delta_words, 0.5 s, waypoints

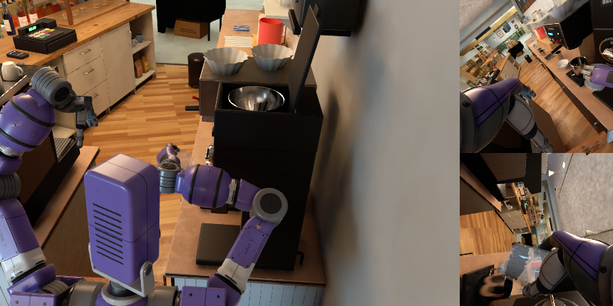R -138 781 1068, 43 62 65, -61 -33 72, 71, tips 15 6 125, 21 91 125, 4 91 125, -12 90 121. L -389 613 980, 0 100 0, -5 0 -100, 96, tips 15 12 123, 21 -106 124, 4 -106 125, -13 -107 122. Camera 1201, 2 56 83, 100 -4 0

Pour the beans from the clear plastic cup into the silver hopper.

R right 9 up 126 away 2 tipaway 1 cw 1 tipleft 10 close 15t500516499i500490500m500496500r500499500 L right 0
